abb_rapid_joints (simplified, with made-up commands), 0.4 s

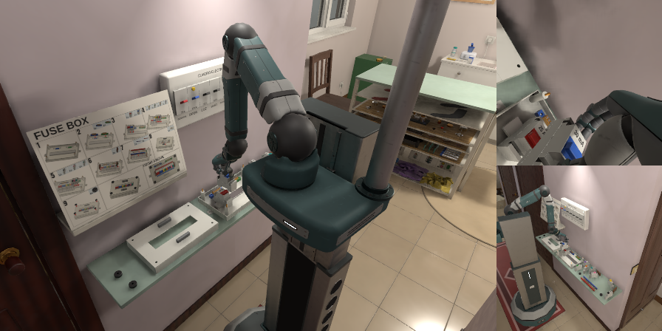R joints 105 57 124 -40 -34, -61 -436 169, -35 -3 -93, 20 -98 -5, 39, tips 16 18 124, 21 73 126, 5 73 125. Torso joints 888. Base. Camera 568 432 936, -54 -63 -56, -77 64 3
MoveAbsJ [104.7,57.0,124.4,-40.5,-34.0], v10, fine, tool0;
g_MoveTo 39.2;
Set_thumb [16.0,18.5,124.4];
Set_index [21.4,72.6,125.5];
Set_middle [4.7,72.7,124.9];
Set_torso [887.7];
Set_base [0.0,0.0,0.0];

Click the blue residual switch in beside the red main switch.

MoveAbsJ [104.8,56.9,124.4,-40.4,-34.0], v80, fine, tool0;
g_MoveTo 24.6;
Set_thumb [17.2,46.4,117.4];
Set_index [20.9,53.9,120.5];
Set_middle [4.8,63.2,122.2];
Set_base [0.1,0.0,-3.4];
